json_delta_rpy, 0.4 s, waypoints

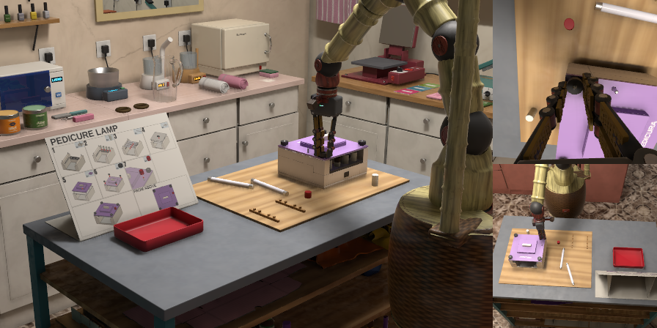R 572 -173 138, 1 0 -100, 100 6 1, 25. Base. Camera -692 1731 844, 61 -73 -31, -77 -64 0

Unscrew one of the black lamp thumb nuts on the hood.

{"arm": {"position": {"x": -2.3, "y": 2.1, "z": 0.2}, "rotation": {"roll": -0.2, "pitch": 0.5, "yaw": 55.8}, "grip": 0.14}, "base": {"forward": 0.0, "left": 0.1, "turn_left": 0.0}}
